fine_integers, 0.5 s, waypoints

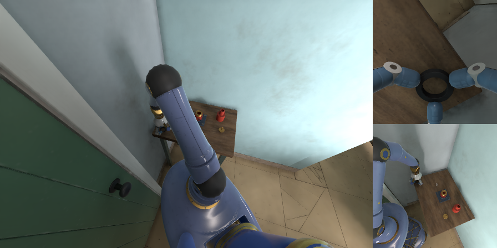R 501 34 832, 0 1 -100, 37 93 1, 36, tips 0 -26 132, 22 13 132, -23 13 132. Base. Camera 5 117 1546, 52 -28 -81, -47 -88 0
50069,3367,83229,5967,30818,96,3612,0,-2618,13231,2246,1280,13204,-2261,1311,13209,0,0,0

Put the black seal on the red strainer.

49242,-15408,88801,6098,30747,-27,2111,0,-2348,13084,1781,1045,12973,-1804,1056,12979,-3,-1,-1
